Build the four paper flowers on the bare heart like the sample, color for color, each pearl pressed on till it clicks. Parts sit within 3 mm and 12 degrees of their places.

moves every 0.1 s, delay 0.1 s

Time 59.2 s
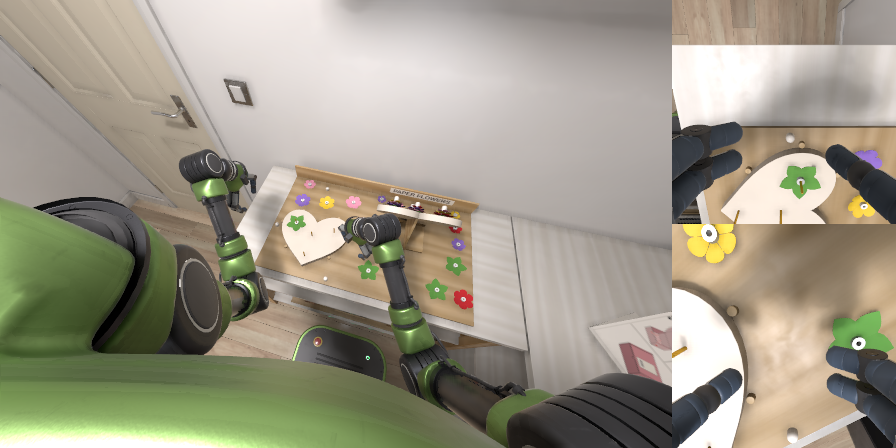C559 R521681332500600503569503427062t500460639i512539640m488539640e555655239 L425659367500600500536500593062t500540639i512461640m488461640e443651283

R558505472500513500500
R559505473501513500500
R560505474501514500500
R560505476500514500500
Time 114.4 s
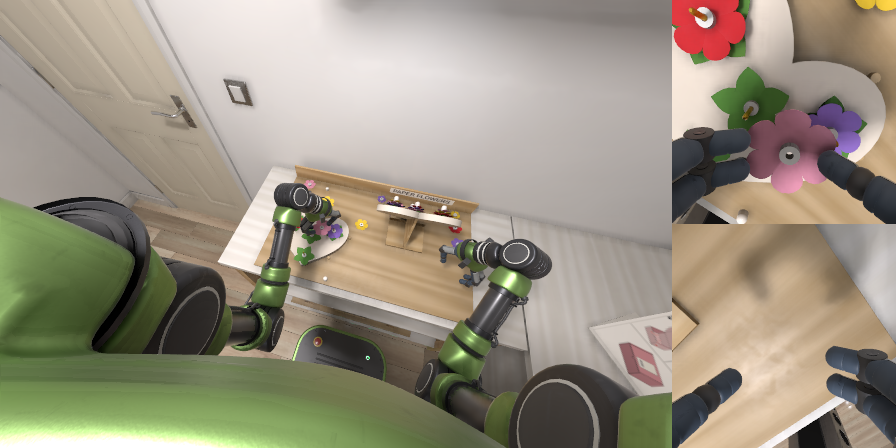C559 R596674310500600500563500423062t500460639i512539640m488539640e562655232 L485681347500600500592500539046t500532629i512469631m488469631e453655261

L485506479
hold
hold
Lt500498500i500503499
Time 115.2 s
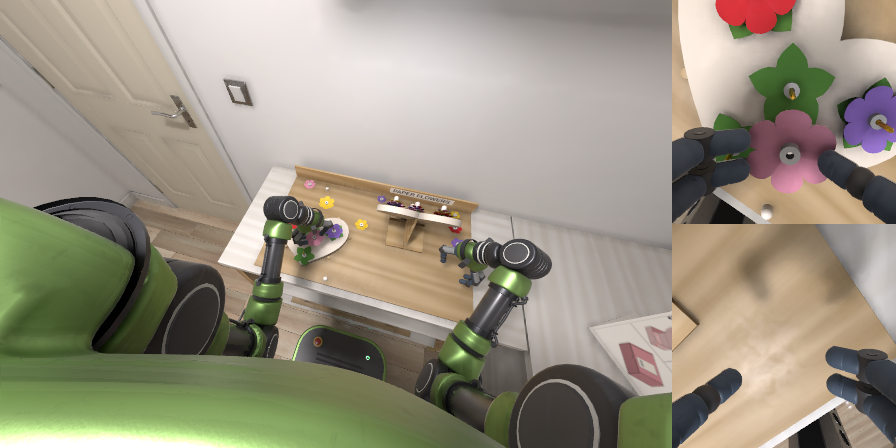C559 R596674310500600500563500423062t500460639i512539640m488539640e562655232 L481682342500600500592500540046t500532630i512469631m488469630e452655255

L486505530
L486507529
L492507515
L497507503
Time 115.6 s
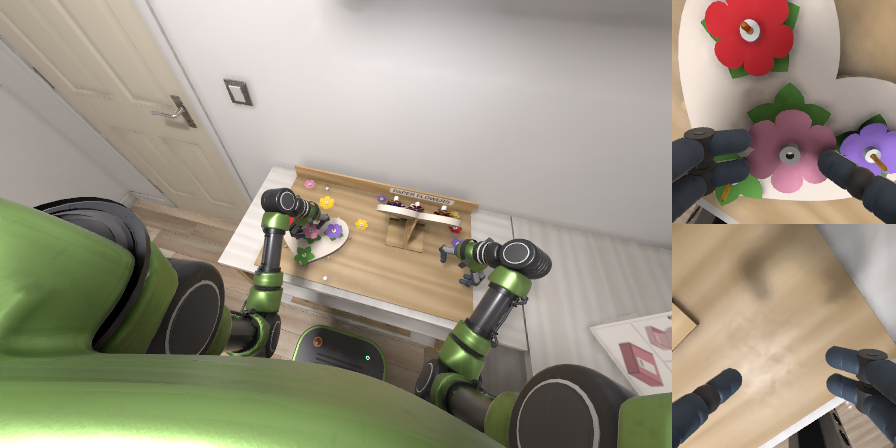C559 R596674310500600500563500423062t500460639i512539640m488539640e562655232 L478685350500600500592500540046t500532630i512469631m488469630e453655262

L500506499
L500508498
L500510499
L500515499
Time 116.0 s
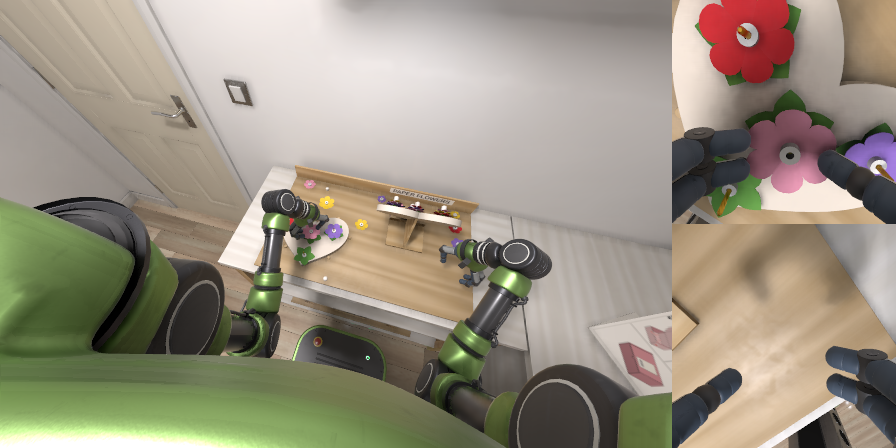C559 R596674310500600500563500423062t500460639i512539640m488539640e562655232 L477687351500600500592500540046t500532630i512469631m488469630e453655262

L500517499
L500513499
hold
hold
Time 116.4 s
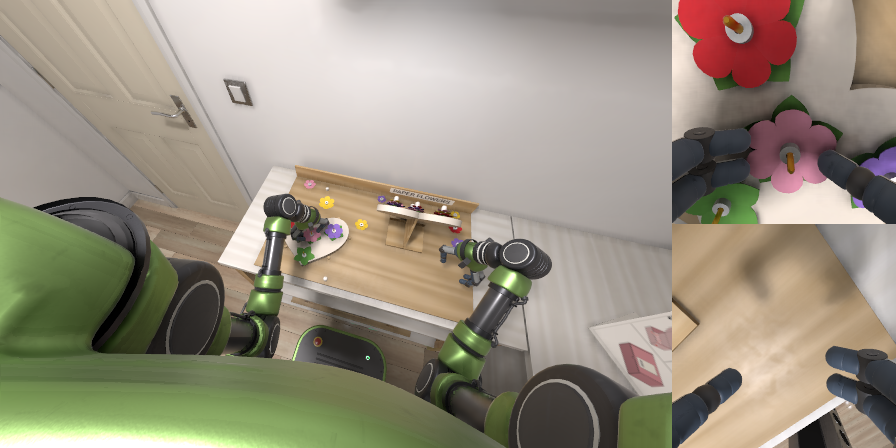C559 R596674310500600500563500423062t500460639i512539640m488539640e562655232 L478692351500600500592500540046t500532630i512469631m488469630e453655260

hold
L501498500t500498500i500502499m500501500
L502495500t500499500i500501500
L502493500t500501500i500499500m500499500
L501491500t500503501i500498501m500498501
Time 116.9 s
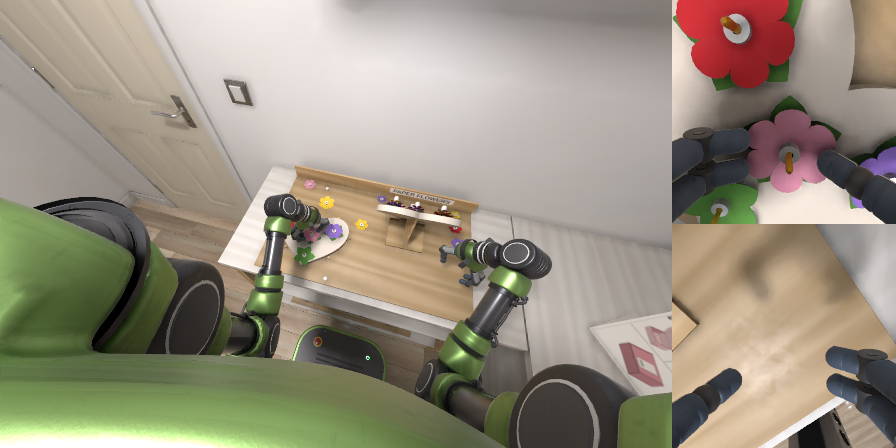C559 R596674310500600500563500423062t500460639i512539640m488539640e562655232 L478692351500600500592500540046t500532630i512469631m488469631e453655260

L501487499t500504504i500497504m500497504
L500483499t500505506i500496506m500497505
L500480499t500506508i500496507m500496507
L500479502500501500500i500496506m500496506
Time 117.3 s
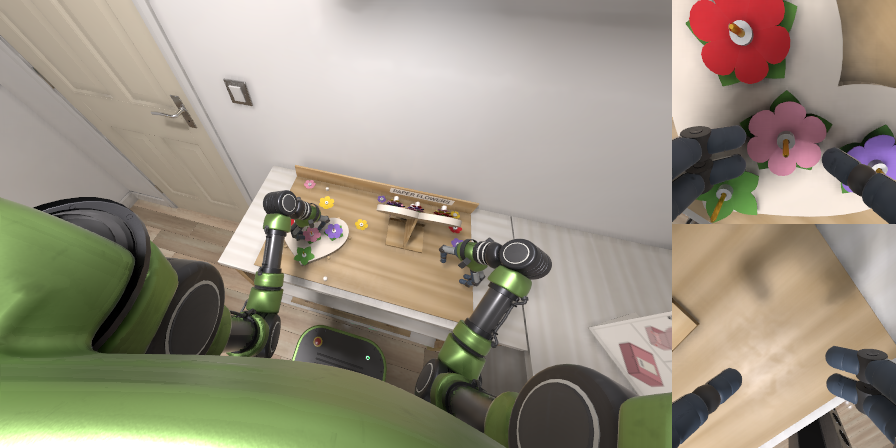C559 R596674310500600500563500423062t500460639i512539640m488539640e562655232 L478687351500600500592500540055t500537635i512464636m488465635e453655261

L504482514500505500500i500497503m500497504
L508486528500510500500i500499501
L513495542499514500500
L516502551500517500500
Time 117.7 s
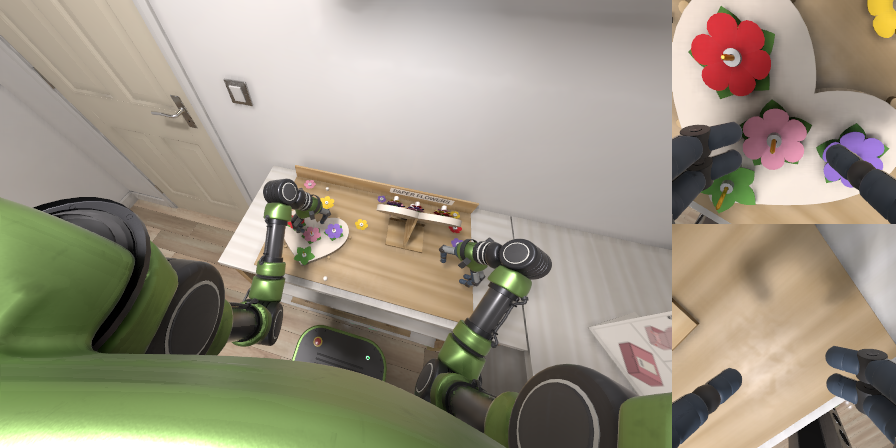C559 R596674310500600500563500423062t500460639i512539640m488539640e562655233 L480681357500600500594500533062t500540639i512461640m488461640e454655268

L518508556500518500500
L518510556500519500500
L517511556500519500500
L516512554501518499500
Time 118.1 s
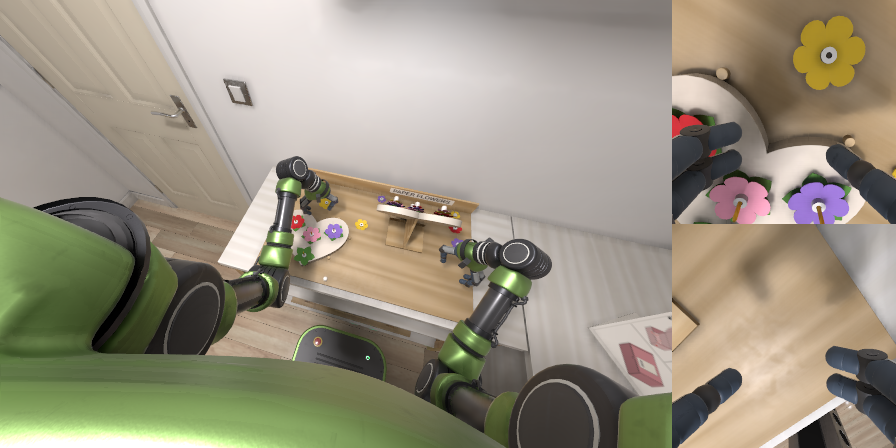C559 R596674310500600500563500423062t500460639i512539640m488539640e562655232 L486684376499600499599501511062t500540639i512461640m488461640e457650289

L514514545501515499500
L510515533501512499500
L506511518
hold
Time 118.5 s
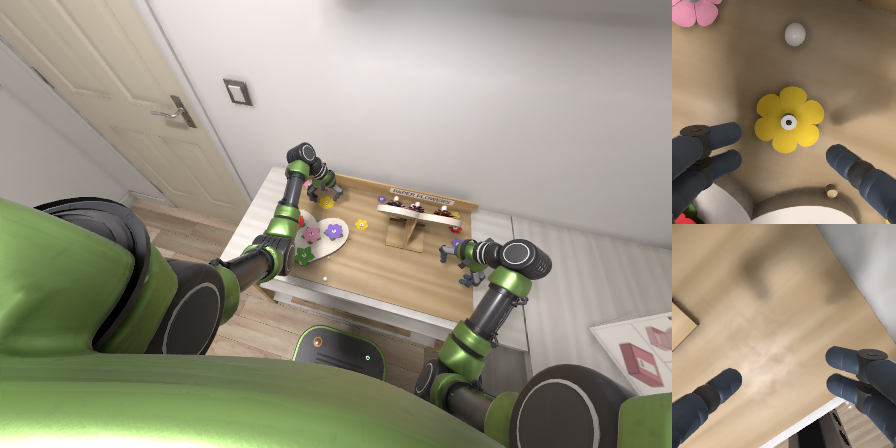C559 R596674309500600500563500423062t500460639i512539640m488539640e562655232 L491689392500600499600500493062t500540639i512461640m488461640e460641307

hold
hold
hold
L499510500500502500500
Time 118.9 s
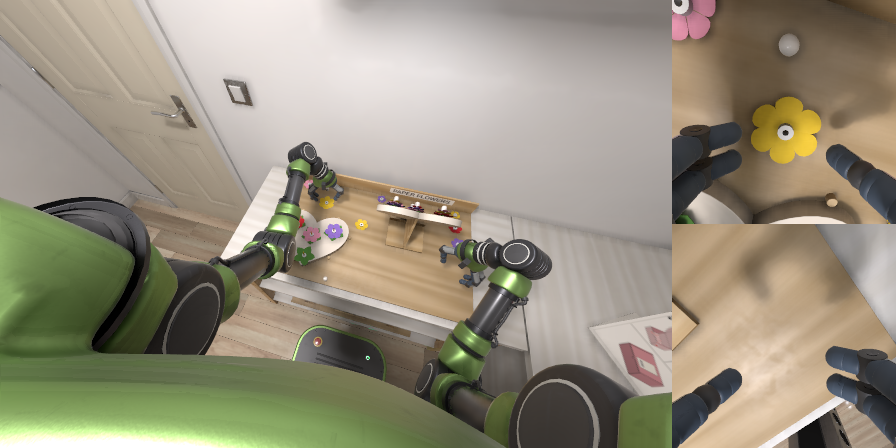C559 R596674310500600500563500423062t500460639i512539640m488539640e562655232 L491690393500600500600500492062t500540639i512461640m488461640e460639309

L499520500500504500500
L500521500500504500500
L500515499
L500507499
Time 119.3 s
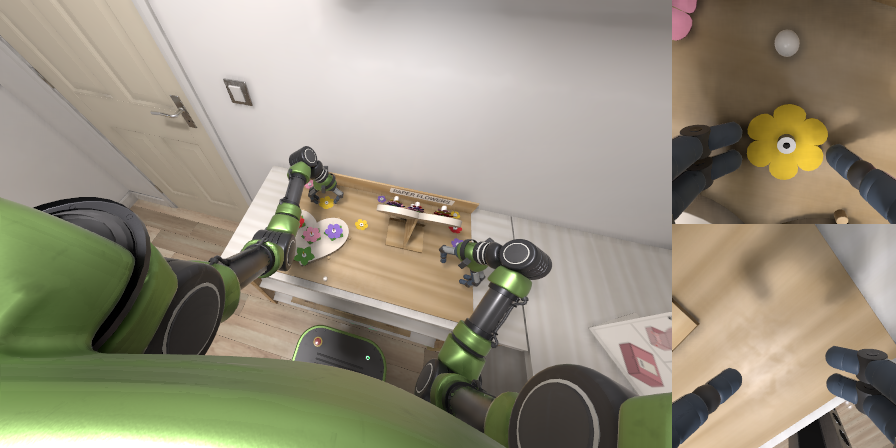C559 R596674310500600500563500423062t500460639i512539640m488539640e562655232 L491697393500600500599500488062t500540639i512461640m488461640e460639310

hold
hold
hold
L500502499t500496494i500504494m500504494
L500504499t500495493i500505493m500505493
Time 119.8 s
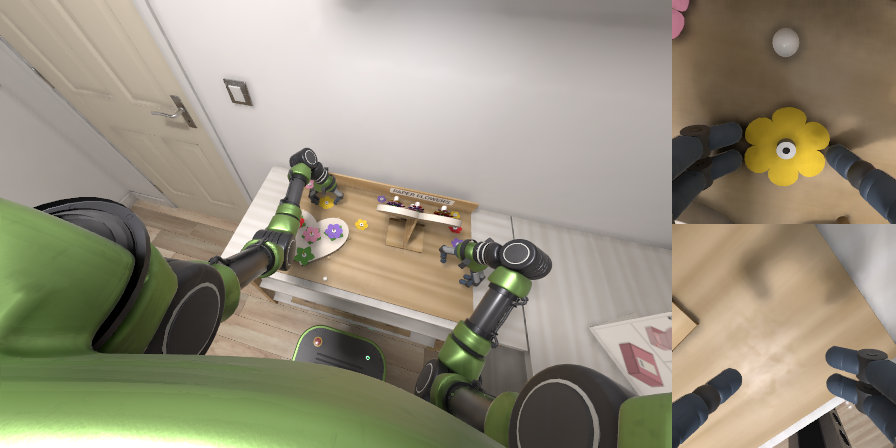C559 R596674310500600500563500423062t500460639i512539640m488539640e562655232 L491697393500600500599500488062t500540639i512461640m488461640e460639310

L500504499t500495493i500505493m500504493
L500503499t500495495i500504495m500504495
Lt500495497i500505497m500505497
Lt500495499i500504499m500505499
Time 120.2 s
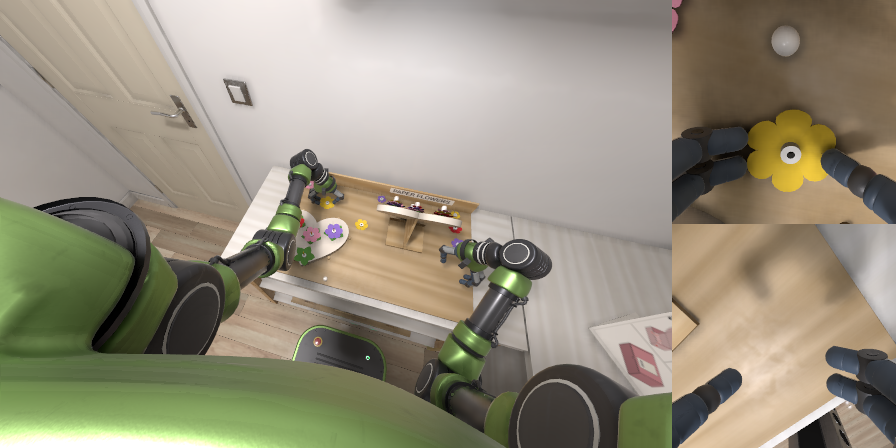C559 R596674310500600500563500423062t500460639i512539640m488539640e562655232 L491699393500600500599500488050t500534631i512468632m488467632e460639310

Lt500501500i500499500m500501500
L499500499t500499499i500501499m500501499
L499498499
L499496499t500498499i500502500
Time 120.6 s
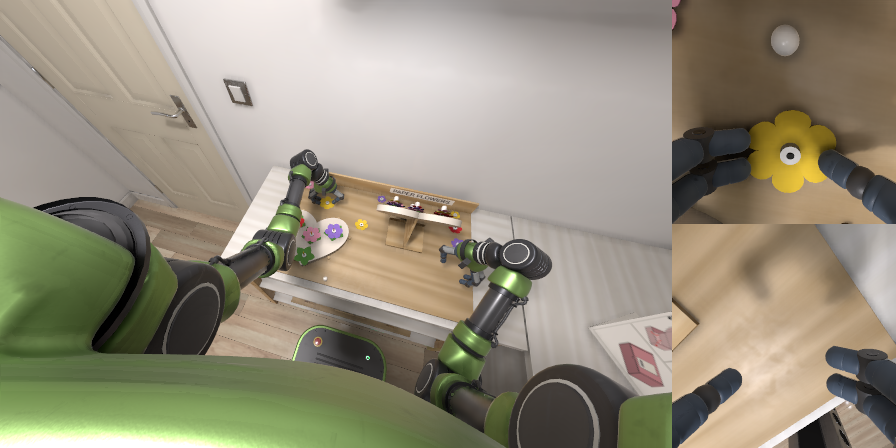C559 R596674310500600500563500423062t500460639i512539640m488539640e562655232 L491699393500600500599500488046t500533630i512469630m488470630e460639310

L500491499
L499487498i500502500
L498482491500499500500
L495479480500497500500
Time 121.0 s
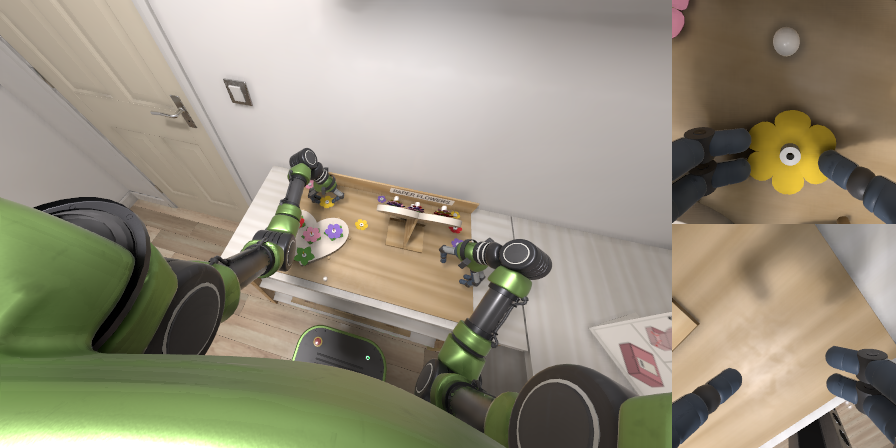C559 R596674310500600500563500423062t500460639i512539640m488539640e562655232 L491697393500600500599500488046t500532630i512469631m488470630e460639310

L492477465500495500500
L489477453500494501500
L487477445500493501500
L487478443499493500500
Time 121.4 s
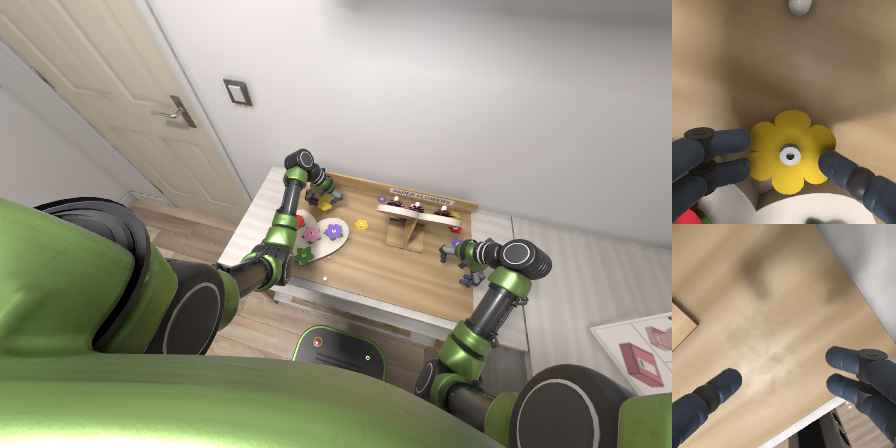C559 R596674310500600500563500423062t500460639i512539640m488539640e562655232 L488688381500600500600500494046t500532630i512469631m488470630e458647295

L486480442499493500500
L486483441499493500500
L485487440499493500500
L485490440499492500500
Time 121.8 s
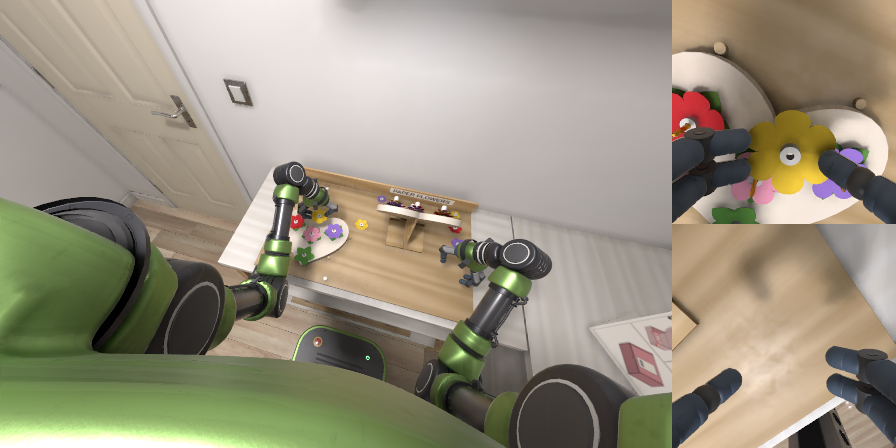C559 R596674310500600500563500423062t500460639i512539640m488539640e562655232 L484682363500600500600500502046t500532630i512469631m488470630e455652281

L485494440499492500500
L485498440500493500500
L485501439500493500500
L485503441500493500500
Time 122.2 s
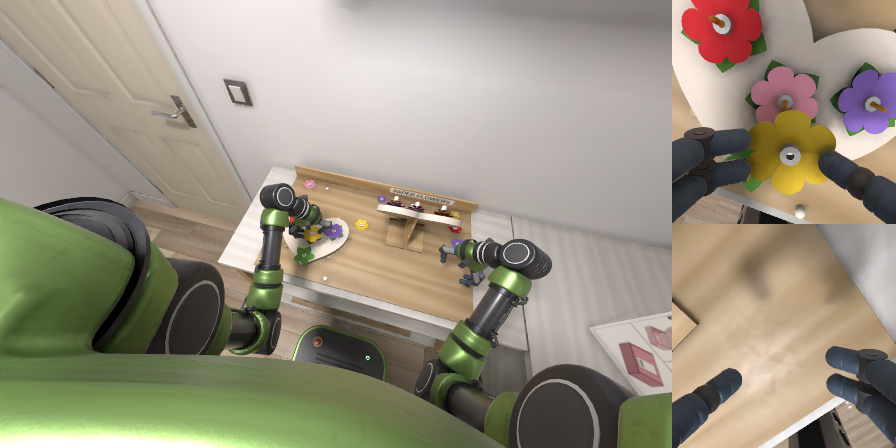C559 R596674310500600500563500423062t500460639i512539640m488539640e562655232 L479679342500600500599500511046t500532630i512469631m488470630e453655260

L487506449499494500500
L490508460499495500500
L494507476
L497503489
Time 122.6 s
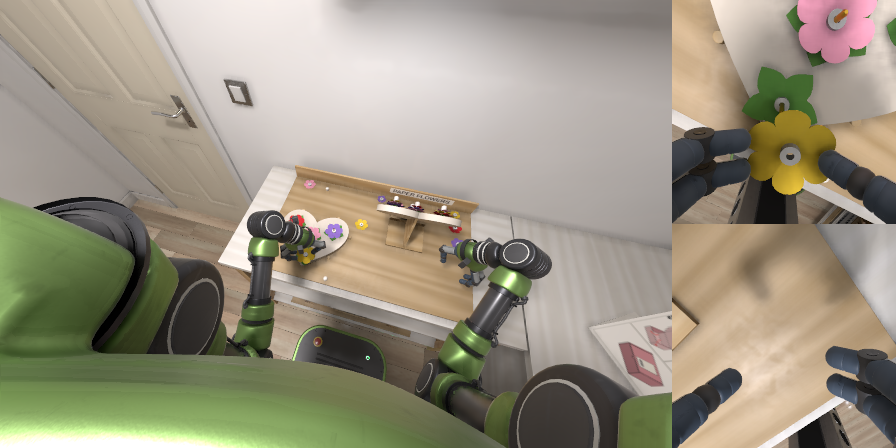C559 R596674310500600500563500423062t500460639i512539640m488539640e562655233 L474681324500600500598500519046t500532630i512469631m488470630e451654240

L499501497
hold
hold
L496502517
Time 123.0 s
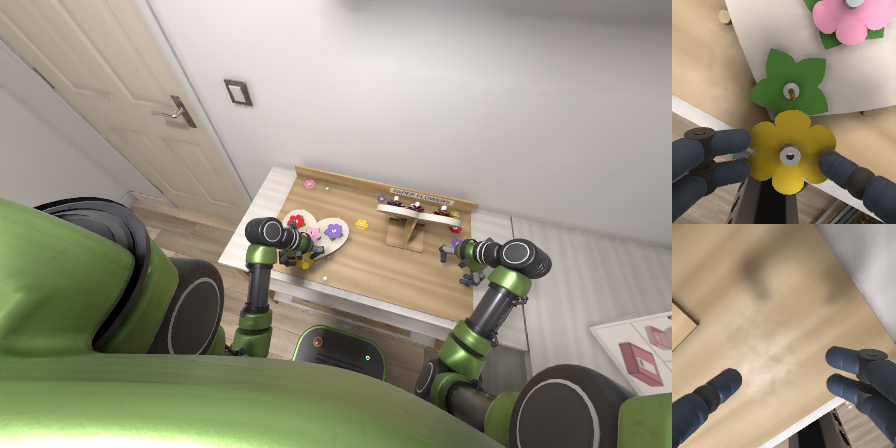C559 R596674310500600500563500423062t500460639i512539640m488539640e562655232 L474682321500600500598500520046t500532630i512469631m488470630e451653236

L492505532
L492507531
L496508517
L499507504
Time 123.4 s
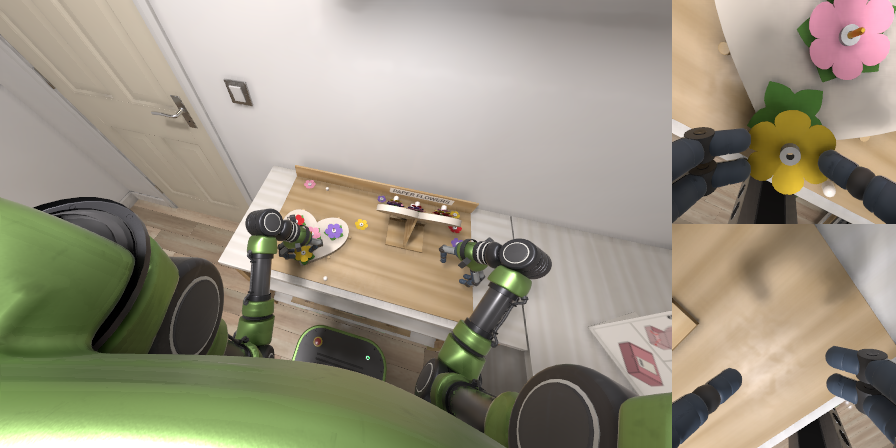C559 R596674310500600500563500423062t500460639i512539640m488539640e562655232 L472684330500600499598500520046t500532630i512469631m488470630e452655245

L500506499
L500507498
L500510499
L499515499i500503499
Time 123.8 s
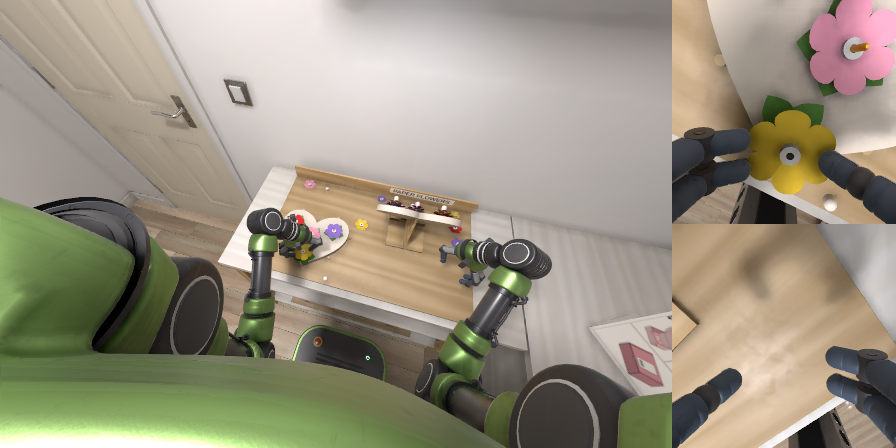C559 R596674310500600500563500423062t500460639i512539640m488539640e562655233 L472687331500600500598500520046t500532630i512469631m488470630e452655244

L499518499
L499513499
L500506499
hold
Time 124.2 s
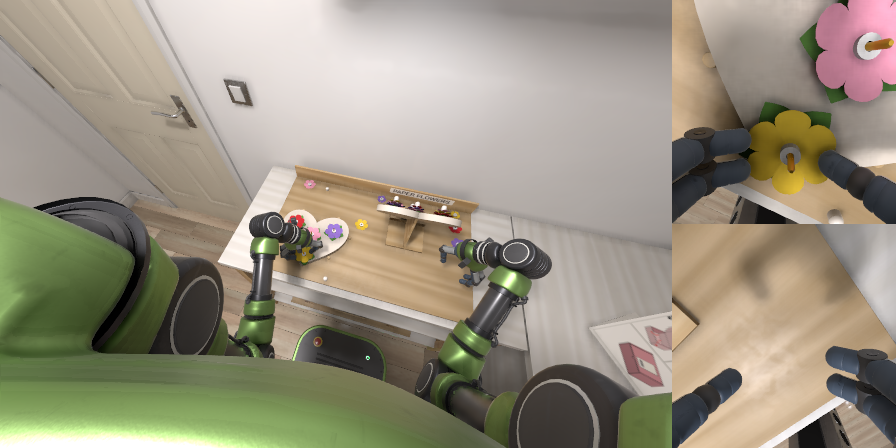C559 R596674310500600500563500423062t500460639i512539640m488539640e562655232 L472692330500600499598500520046t500532630i512470631m488470630e452654243

hold
hold
L501498499t500499499i500501499m500501500
L502496500t500501500i500501500m500501500
L502493500t500502501i500498500m500498500
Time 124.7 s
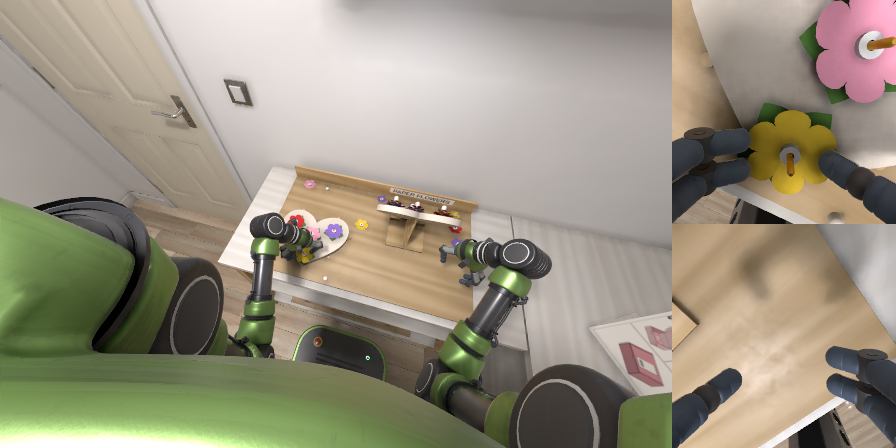C559 R596674310500600500563500423062t500460639i512539640m488539640e562655232 L472692330500600499598500520046t500532629i512469631m488470630e452654243

L502491500t500503503i500497502m500497502
L501487499t500504505i500496504m500496504
L500483499t500506508i500494509m500494509
L500480499i500496507
